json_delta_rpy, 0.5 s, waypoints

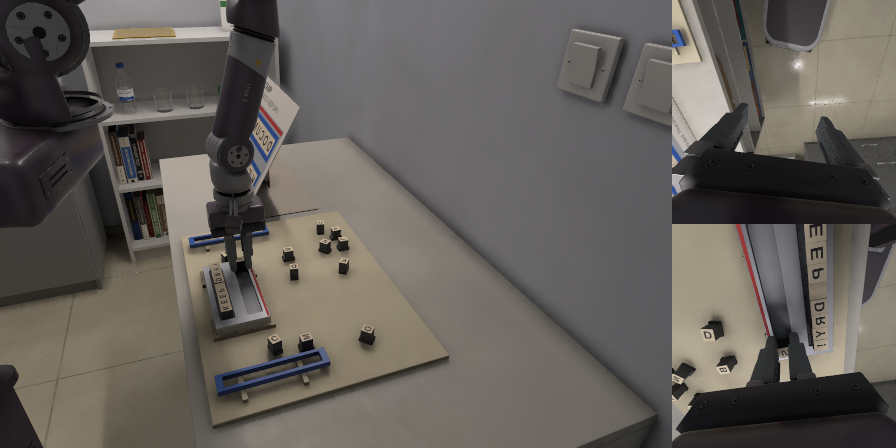R 170 -385 870, -1 1 -100, -27 96 1, 17. L 350 -17 1031, 0 0 -100, 0 100 0, 94. Base. Camera -559 -495 1381, 86 -8 -51, -9 -100 2

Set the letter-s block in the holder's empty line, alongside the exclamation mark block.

{"right": {"position": {"x": 1.4, "y": 0.3, "z": 0.1}, "rotation": {"roll": -0.4, "pitch": -0.3, "yaw": 0.4}, "grip": 0.34}, "left": {"position": {"x": 0.2, "y": 0.1, "z": -0.1}, "rotation": {"roll": -0.1, "pitch": 0.0, "yaw": 0.0}}}
